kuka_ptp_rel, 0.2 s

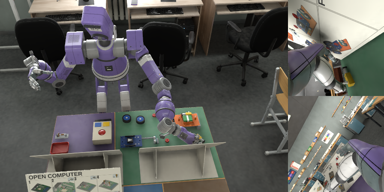R joints 18 29 67 136 -81 73 -108, 348 -336 353, 50 87 3, 87 -50 -2, 96, tips 15 -12 123, 21 106 124, 4 106 125, -13 107 122. L joints 81 31 -44 50 -11 -87 23, 601 503 54, -44 68 -59, -84 -54 0, 49, tips 15 -3 125, 15 -91 126, 6 -44 74, -10 -40 66. Torso joints 432. Base. Camera 1548 144 1363, -71 5 -70, 7 100 -1

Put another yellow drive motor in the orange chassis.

R: PTP_REL {A1 -0.01, A2 0.00, A3 0.01, A4 0.05, A5 0.00, A6 -0.01, A7 0.04}
L: PTP_REL {A1 -1.14, A2 0.70, A3 0.26, A4 -0.01, A5 0.06, A6 1.11, A7 0.59}
L: GRIP(51.7)
L: SET_thumb({thumb_x 0.0, thumb_y 1.1, thumb_z 0.1})
L: SET_index({index_x 0.0, index_y -2.2, index_z 0.0})
